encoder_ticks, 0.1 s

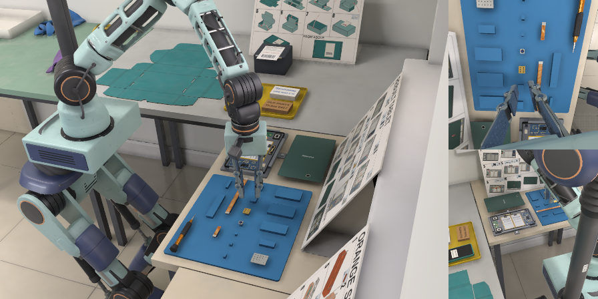R joints -37 49 -59 103 50 59 30, 522 -41 834, 0 0 -100, -95 -30 0, 26. Torso joints 283. Base. Camera 889 -959 1642, -35 75 -57, 93 37 -8
1629,2610,1376,3215,2615,2716,2391,26,283,0,0,2048

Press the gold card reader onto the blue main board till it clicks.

1655,2635,1358,3207,2644,2725,2481,26,283,0,0,2048
